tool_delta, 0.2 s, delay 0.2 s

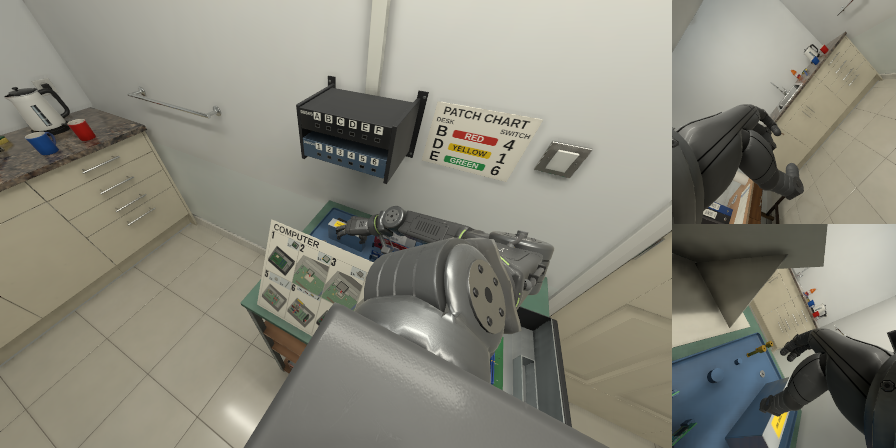R 48 630 547, -16 93 33, -96 -23 16, 63, tips 13 1 105, 20 77 105, 5 77 105, -8 34 56, -18 33 50. L -564 393 -104, -40 91 14, 71 40 -58, 28, tips 13 -11 91, 13 -67 92, 5 -36 62, -8 -34 55, -18 -33 50. Base. Head -60 46. Camera 773, 0 72 70, 100 0 0

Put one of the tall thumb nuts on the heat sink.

R497503505500500500501t500500500i500500500m500500500r500500500l500500499 L503495503500500500501t499501500i500500500m500500500l500500500 B500500500 E501500
